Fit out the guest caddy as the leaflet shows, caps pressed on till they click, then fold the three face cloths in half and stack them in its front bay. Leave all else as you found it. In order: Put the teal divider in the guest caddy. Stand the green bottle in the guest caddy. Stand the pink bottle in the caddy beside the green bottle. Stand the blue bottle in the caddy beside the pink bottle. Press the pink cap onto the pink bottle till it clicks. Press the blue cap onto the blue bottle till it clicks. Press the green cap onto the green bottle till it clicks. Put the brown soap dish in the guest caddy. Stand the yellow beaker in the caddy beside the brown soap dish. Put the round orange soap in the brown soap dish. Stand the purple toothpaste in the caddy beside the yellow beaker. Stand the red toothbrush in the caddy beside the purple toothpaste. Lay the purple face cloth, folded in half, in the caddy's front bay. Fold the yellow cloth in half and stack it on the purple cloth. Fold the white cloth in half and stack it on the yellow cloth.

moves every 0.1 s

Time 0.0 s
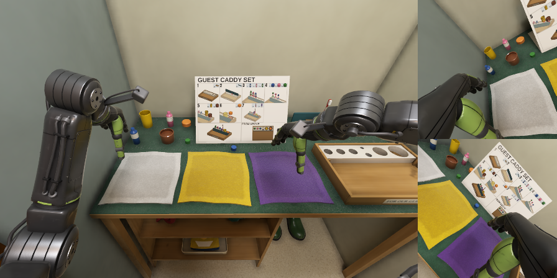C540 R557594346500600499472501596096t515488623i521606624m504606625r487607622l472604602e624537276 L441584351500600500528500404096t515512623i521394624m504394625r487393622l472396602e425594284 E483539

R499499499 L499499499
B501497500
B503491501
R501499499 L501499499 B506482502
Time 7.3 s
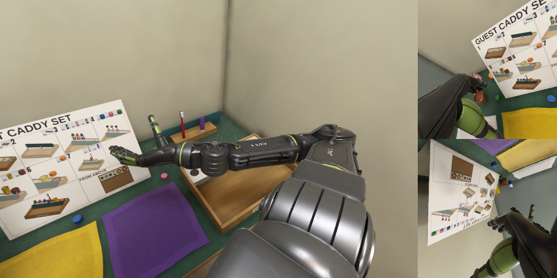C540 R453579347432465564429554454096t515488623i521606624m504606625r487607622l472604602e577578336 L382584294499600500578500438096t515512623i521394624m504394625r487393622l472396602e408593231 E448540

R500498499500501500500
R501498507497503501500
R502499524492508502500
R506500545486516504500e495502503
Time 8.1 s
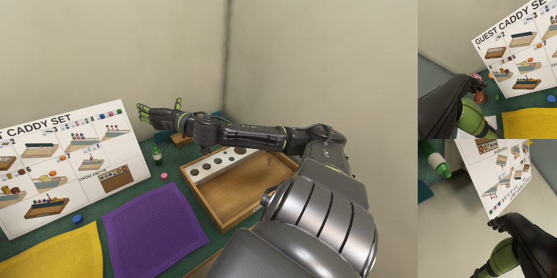C540 R466580389480500598404520481096t515488623i521606624m504606625r487607622l472604602e573580338 L382584294499600500578500438096t515512623i521394624m504394625r487393622l472396602e408593231 E448540

R543504577459539523500e483503509
R545507564456539527500e482503509
R543509548455539529500e480502510
R536509531455536529500e478500511
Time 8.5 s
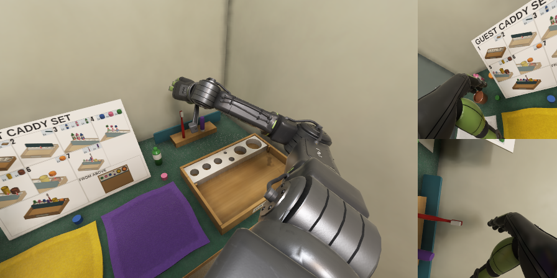C540 R486587414522561576408486538096t515488623i521606624m504606625r487607622l472604602e565581342 L382584294499600500578500438096t515512623i521394624m504394625r487393622l472396602e408593230 E448540

R527507516457532529500e480498510
R518504504460528527500e482497509
R511500496464523523500e484496508
R505496491470517519500e486495507
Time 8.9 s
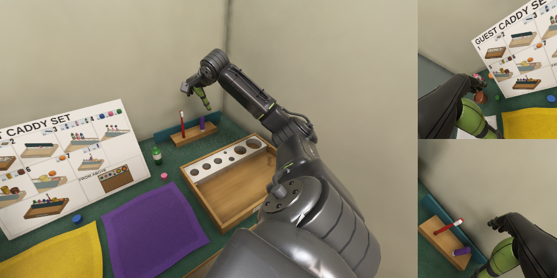C540 R492590413511597521437491577096t515488623i521606624m504606625r487607622l472604602e558579345 L382584294499600500578500438096t515512623i521394624m504394625r487393622l472396602e408593230 E448540

R501494490477513514500e489496505
R500494492484508509500e491497504
R500496494491504505500e495498502
R500497497
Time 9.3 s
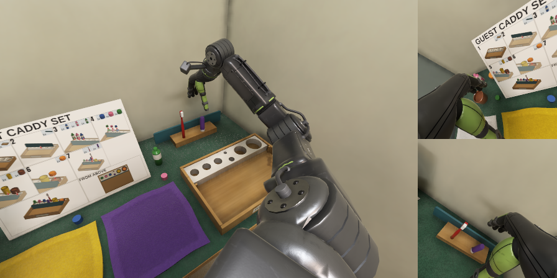C540 R492589410500600500446500584096t515488623i521606624m504606625r487607622l472604602e555578347 L382584294500600500578500438096t515512623i521394624m504394625r487393622l472396602e408593230 E448540

hold
hold
hold
R498500502t500508501i500493501m500492500r500492500l500494503
R495501506t500512501i500488501m500488500r500488500l500491505
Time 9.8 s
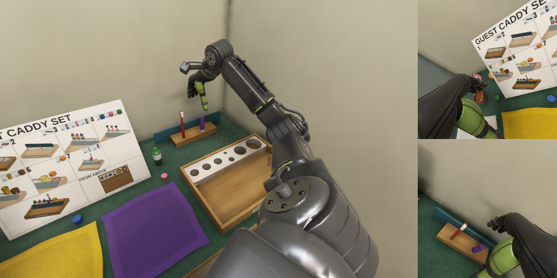C540 R491589411500600500446500584094t515492624i521601625m504602625r488602622l472601604e554578347 L382584294499600500578500438096t515512623i521394624m504394625r487393622l472396602e408593230 E448540

R493502509t500512501i500486501m500488500r500488500
R492503512t500512500i500488500m500488500r500488500l501494503
R491504513t500512500i500489500m500488500r500488500l501491503
R491503513t500513500i500489500m500488500r500488500l501490502
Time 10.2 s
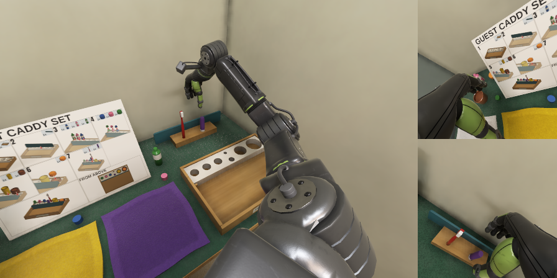C540 R488591416500600500446500584067t515506624i521587626m504588625r488588622l472593608e548578349 L382584294499600500578500438096t515512623i521394624m504394625r487393622l472396602e408593230 E448540

R491503512t500512500i500489500m500488500r500488500l500489501
R491503513t500511500i500488500m500488500r500488500l500488500
R491503513t500509500i500495500m500493500r500495500l500489500
R491504512t500502500i500495500m500495500r500495500l500495500
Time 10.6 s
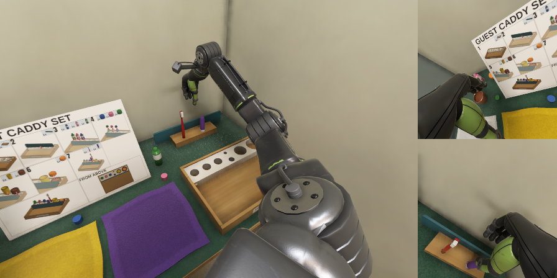C540 R484594423500600499446501584039t515520624i521574626m504574625r488575622l473576609e541578350 L382584294499600500578500438096t515512623i521394624m504394625r487393622l472396602e408593230 E448540

R492505512t500502500m500497500r500497500l500497500
R492507511m500499500
R493509510t500508499i500495499m500498499
R494511508t500502500i500498500m500499500l500499500
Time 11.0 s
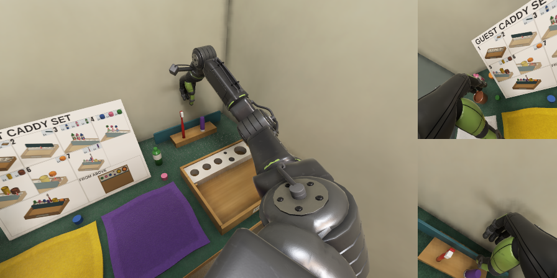C540 R480598428500600499446501584032t515524624i521570625m504572625r488572622l473574609e534577351 L382584294499600500578500438096t515512623i521394624m504394625r487393622l472396602e408593230 E448540

R496513507i500501500
R496514505i500502500
R497515502
R499515500
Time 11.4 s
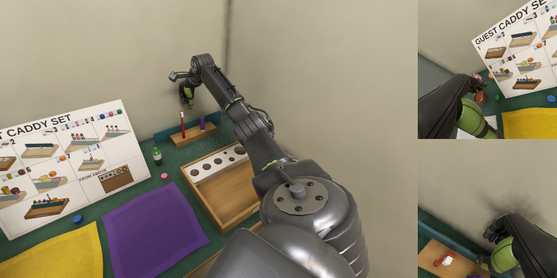C540 R479604430500600500446500584033t515523624i521571625m504571625r488572622l473574609e532578351 L382584294499600500578500438096t515512623i521394624m504394625r487393622l472396602e408593230 E448540

R500516499
R500516499
R500516498
R500516498
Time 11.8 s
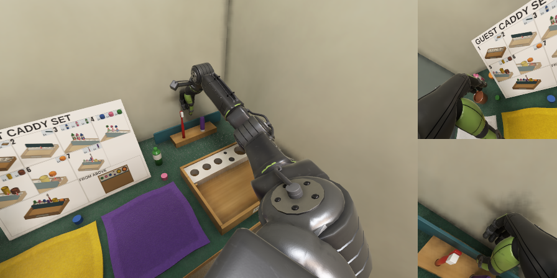C540 R479612431500600500446500584033t515523624i521571625m504571625r488572622l473574609e532581350 L382584294500600500578500438096t515512623i521394624m504394625r487393622l472396602e408593230 E448540

R500516499
R500516499
R500513498
R500509498
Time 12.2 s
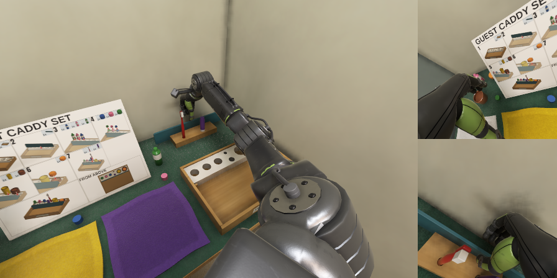C540 R479619431500600500446500584033t515523624i521571625m504571625r488572622l473574609e533584348 L382584294500600500578500438096t515512623i521394624m504394625r487393622l472396602e408593230 E448540

R501504498
hold
R500498499
hold
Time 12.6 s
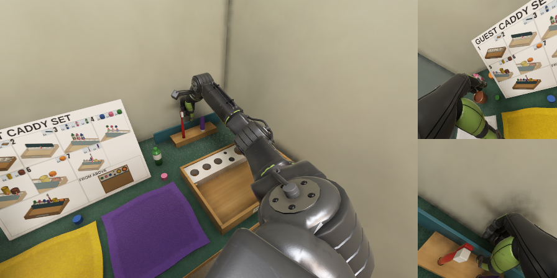C540 R479620431500600500446500584033t515523624i521571625m504571625r488572622l473574609e533585348 L382584294499600500578500438096t515512623i521394624m504394625r487393622l472396602e408593230 E448540

hold
hold
R500501498t500505500i500496500m500495500r500495500l500495500
R500504498
R500507499t500505500i500496500m500495500r500495500l500495500
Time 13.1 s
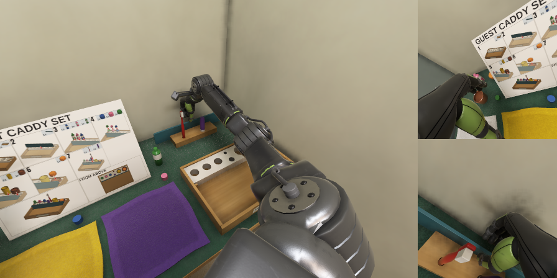C540 R479622431500600500446500584025t515527624i521568625m504567625r488568622l472570609e533585348 L382584294499600500578500438096t515512623i521394624m504394625r487393622l472396602e408593230 E448540

R500509499i500499500m500499500
R500510499t500508498i500497499m500498499
R500510499t500502500i500499500m500499500
R500509499t500505499i500498500m500498500
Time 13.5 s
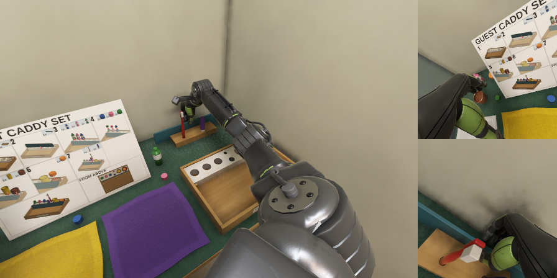C540 R479627431500600500446500584018t515532624i521565625m504565625r488566622l472568609e532587348 L382584294500600500578500438096t515512623i521394624m504394625r487393622l472396602e408593230 E448540

R500509499t500496501i500500501m500500501
R500507499m500501500
R500505499m500501500
R500502498
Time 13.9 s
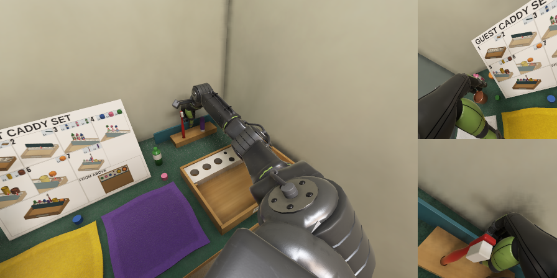C540 R479630431500600500446500584022t515529624i521565626m504565625r488566622l472568609e531588347 L382584294500600500578500438096t515512623i521394624m504394625r487393622l472396602e408593230 E448540

R500500498
hold
hold
Rt500505500i500494500m500495500r500495500l500495500
hold
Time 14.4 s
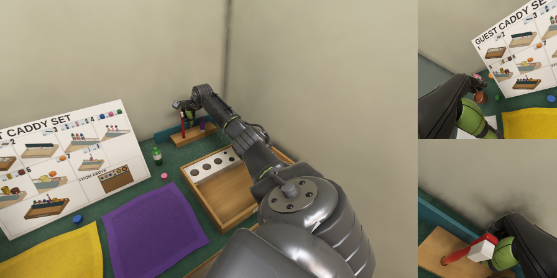C540 R479630431500600500446500584018t515530625i521563626m504563625r488564622l472566609e531588347 L382584294499600500578500438096t515512623i521394624m504394625r487393622l472396602e408593230 E448540

Rt500505500i500494500m500495500r500495500l500495500
Rt500505500i500494500m500495500r500495500l500495500
Rt500504500i500494500m500495500r500495500l500495500
Rt500505500i500493500m500495500r500495500l500495500
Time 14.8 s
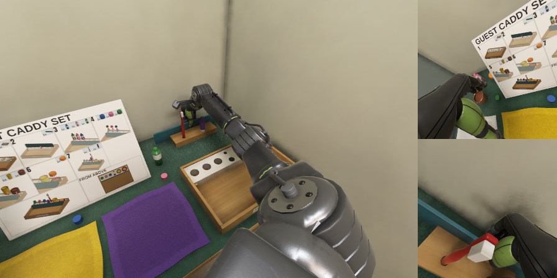C540 R479630431500600500446500584007t515535625i521557626m504558626r488558622l472560609e531588347 L382584294500600500578500438096t515512623i521394624m504394625r487393622l472396602e408593230 E448540

Rt500505500i500498499m500495500r500494500l500495500
Rt500506498i500495498m500498499r500492500l500493500
Rt502517493i499489495m500496497r500497499
R501499498t503528487i499483493m500493496r501494497
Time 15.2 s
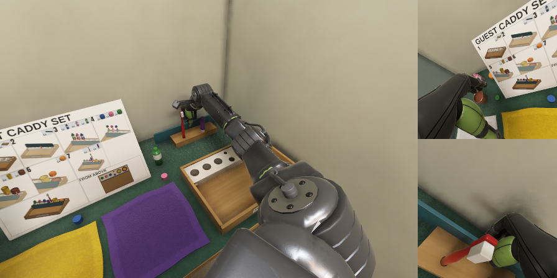C540 R479630431500600500446500584003t515536625i521554626m504555625r487554623l472553609e531588347 L382584294500600500578500438096t515512623i521394624m504394625r487393622l472396602e408593230 E448540

Rt504532485i499483493m500493496r501493497l501498499
Ri498483493r501494498l501498499
hold
Rr501494497
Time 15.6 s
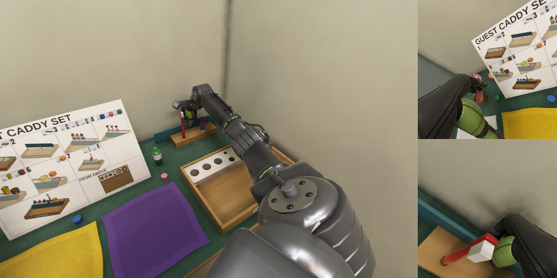C540 R479630431500600500446500584002t515537624i518554626m503555625r487554623l472553609e531588347 L382584294500600500578500438096t515512623i521394624m504394625r487393622l472396602e408593230 E448540

hold
hold
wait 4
R501494498t503531485i503482492l500499500
R501491498
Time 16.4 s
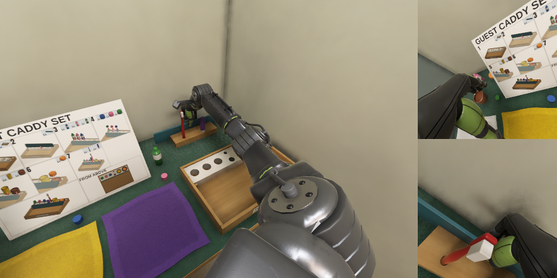C540 R479630431500600500446500584002t515537624i517554625m503554624r487554622l472552609e531588347 L382584294500600500578500438096t515512623i521394624m504394625r487393622l472396602e408593230 E448540

R501488499
R500486499
R500485498
R500485498501501501500m501495498l499499500
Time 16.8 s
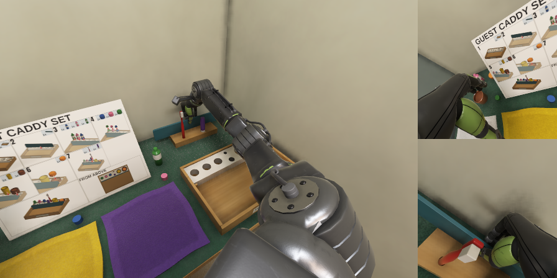C540 R479625431500600500446500584002t515537624i517554625m503554624r487553622l471552609e532586348 L382584294500600500578500438096t515512623i521394624m504394625r487393622l472396602e408593230 E448540

R501486499
R501486498t502529486i503480491r501496498l502498500
R500480498i503477490m501494498r500499499
R500475498
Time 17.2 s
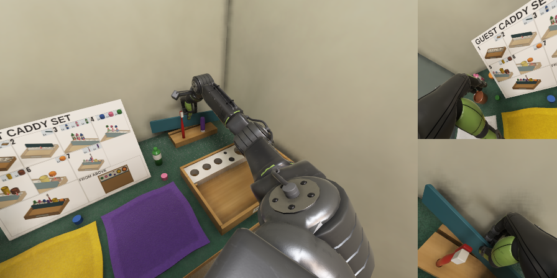C540 R479619431499600501447499585001t517539624i520556626m504554625r488551621l472550609e533585348 L382584294499600500578500438096t515512623i521394624m504394625r487393622l472396602e408593230 E448540

R501469498t499528487i500479491m500494497
R501465498t498528487i498481492
R501464498i499480491
R501465498t499527487i503476489
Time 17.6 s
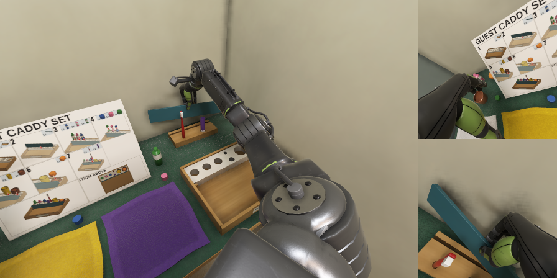C540 R479608431499600501447499585001t516540624i516557626m504554625r487551620l473550609e532579350 L382584294500600500578500438096t515512623i521394624m504394625r487393622l472396602e408593230 E448540

R500464498
R500464498i496482492
R500465497
R501468497
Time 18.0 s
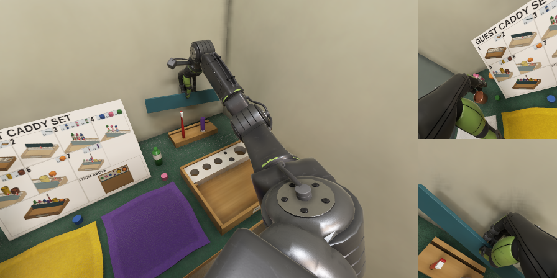C540 R479592431499600500447499585002t516538624i521556626m504555625r487553621l473550609e529573352 L382584294499600500578500438096t515512623i521394624m504394625r487393622l472396602e408593230 E448540

R501476498i499480491
R501484498
R500492498
Ri503477490
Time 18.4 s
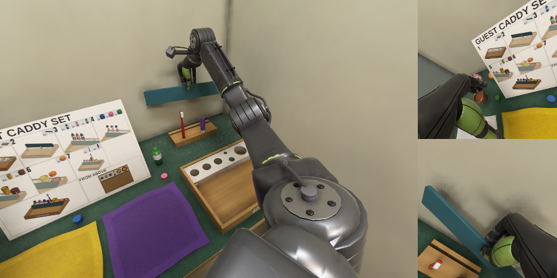C540 R479585431499600500447499585002t514539624i516556626m504555625r487552621l473550609e528569353 L382584294499600500578500438096t515512623i521394624m504394625r487393622l472396602e408593230 E448540

hold
hold
R503498495
R507498489i500479490r501498499l499500500
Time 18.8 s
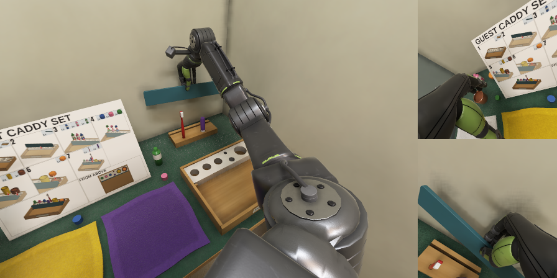C540 R479585431499600500447499585002t514539624i519556626m504555625r487552621l473550609e528569353 L382584294500600500578500438096t515512623i521394624m504394625r487393622l472396602e408593230 E448540

R513497481
R519498474t499528487i499480491e532512497
R523498469t499529486i496486494
R525498466
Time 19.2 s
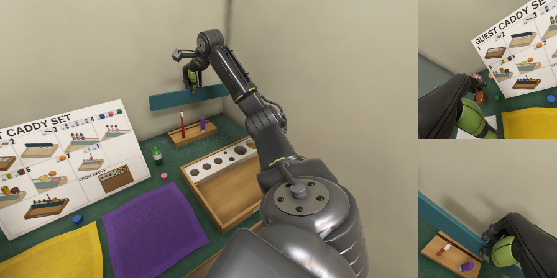C540 R486584421500600501447499585002t514537624i524554626m504555625r488554622l472550609e542574351 L382584294500600500578500438096t515512623i521394624m504394625r487393622l472396602e408593230 E448540

R525498465i496485493l502500499
R525499465499499500500
R525500465t501529487i497483493l502499499
R525500465500498500500t502528487i499480491l501500500e537504484
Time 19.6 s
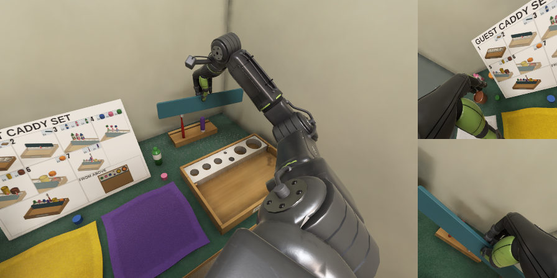C540 R497584407499600501446499584002t513538624i519556626m504555625r488554622l474550608e560576345 L382584294500600500578500438096t515512623i521394624m504394625r487393622l472396602e408593230 E448540

R525501466500496501500l499501500e528514482
R525503467501494501500e518525481
R526503467501493500500t503529486i494486494m501494497
R527504466501493500500i493489495m501495498
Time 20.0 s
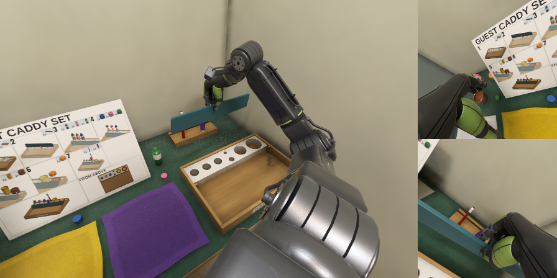C540 R507586393498600503440496580002t513537624i527553625m504555625r488555622l473552609e569586337 L382584294500600500578500438096t515512623i521394624m504394625r487393622l472396602e408593230 E448540

R527504467502493501500
R527506467502493501500t505529486i495484493e508529476
R525509469501493500500t505528487i496481492m500493497e511523475
R522513472501494500500e515519472
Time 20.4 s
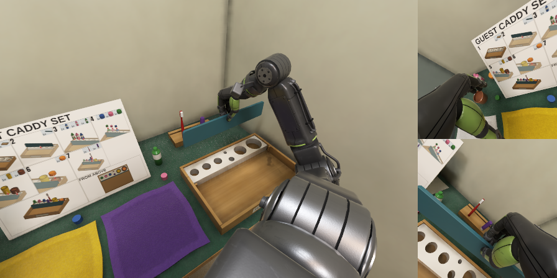C540 R518588380496600506432493573002t514539623i521556626m504555625r488554622l473551609e572598327 L382584294500600500578500438096t515512623i521394624m504394625r487393622l472396602e407593230 E448540

R517517479501496500500i499479491e512518473
R512521486e506518476
R506524491
R503526494i503478490
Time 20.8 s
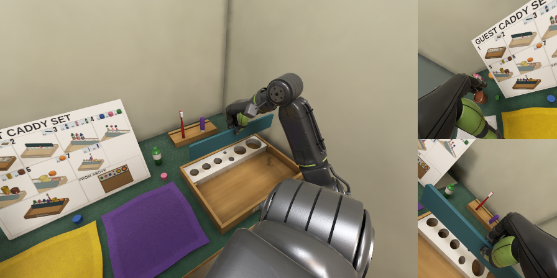C540 R523598374495600507429492570002t514539623i516556626m504555625r488552621l473551609e575607316 L382584294500600500578500438096t515512623i521394624m504394625r487393622l472396602e407593231 E448540

R502526495
R503525495
R502525496
R502525496i499480491
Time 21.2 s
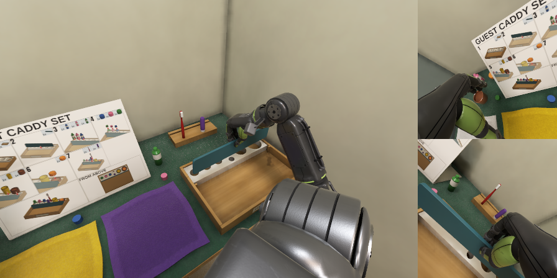C540 R524608372495600507429492570002t516538624i520556626m504555625r488553621l473551609e575613307 L382584294500600500578500438096t515512623i521394624m504394625r487393622l472396602e407593231 E448540

R502519496
R501512497
R500506498t500528487i495483493
hold
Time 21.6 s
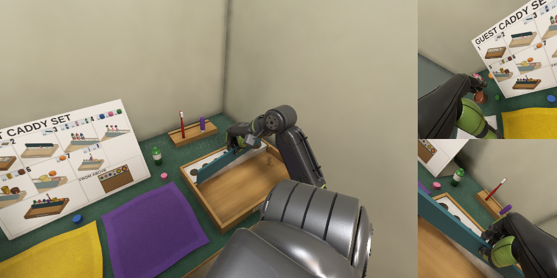C540 R524616371495600507429492570002t517538624i526554626m504555625r488555622l473551609e574616302 L382584294499600500578500438096t515512623i521394624m504394625r487393622l472396602e407593231 E448540

hold
hold
R501498499501501499500
R501498499501502499500i494482492
